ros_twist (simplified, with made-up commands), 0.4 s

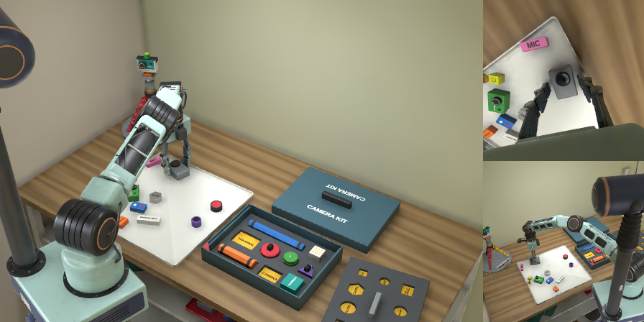R 548 436 42, 0 1 -100, 100 -2 0, 67. Base. Camera -359 -1008 1307, 51 62 -59, 77 -64 -1

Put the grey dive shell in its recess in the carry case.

twist: {linear: {x: 0.001, y: 0.000, z: -0.004}, angular: {x: 0.00, y: -0.02, z: 0.00}}
gripper: {position: 0.041}
cmd_vel: {linear: {x: 0.000, y: 0.000}, angular: {z: 0.000}}
